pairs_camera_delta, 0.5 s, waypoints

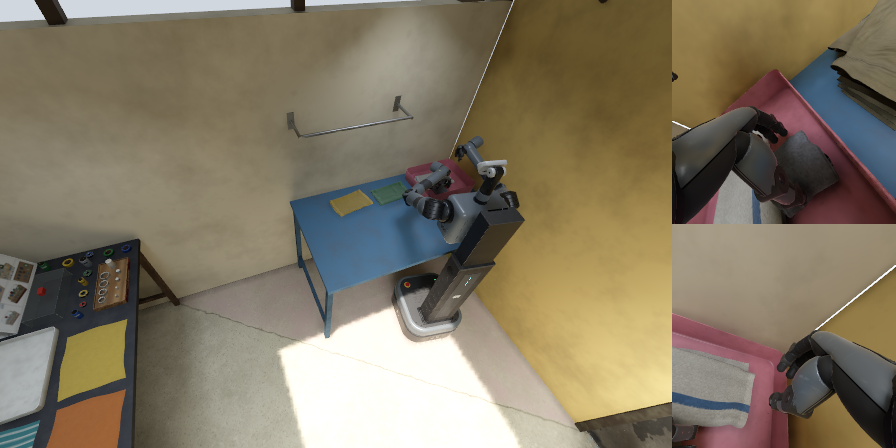R 882 -480 2118, -5 65 75, 0 -76 66, 32, tips 17 22 124, 26 71 125, 6 71 125, -15 71 121. L 778 -270 2154, -4 65 76, -93 26 -27, 80, tips 17 1 123, 28 -95 125, 6 -95 125, -17 -95 121. Base. Camera 1469, 5 -66 -75

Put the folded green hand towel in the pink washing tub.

R: grip=-1 thumb thumb_x=+0 thumb_y=+0 thumb_z=-1 index index_x=+0 index_y=+0 index_z=+1 middle middle_x=+0 middle_y=+0 middle_z=+0 ring ring_x=+0 ring_y=+0 ring_z=+0 | L: position x=-8 y=-35 z=-45 rotation rx=+0.2 ry=-2.3 rz=-2.7 grip=+1 thumb thumb_x=+0 thumb_y=+0 thumb_z=+0 index index_x=+0 index_y=+0 index_z=+0 middle middle_x=+0 middle_y=+0 middle_z=+0 ring ring_x=+0 ring_y=+0 ring_z=+0 | base forward=+0 left=+0 turn_left=+0.0
